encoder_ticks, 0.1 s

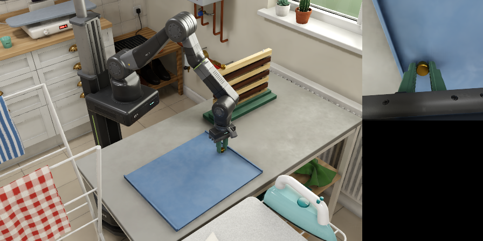R joints -3 60 73 0 47 -154, 643 -38 23, 0 0 -100, -40 -91 0, 21. Torso joints 509. Base. Camera 1261 -1156 1146, -48 64 -60, 82 57 -4
2019,2730,2873,2052,2588,299,21,509,0,0,2048

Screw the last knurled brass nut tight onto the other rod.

2017,2719,2875,2052,2598,300,0,509,0,0,2048
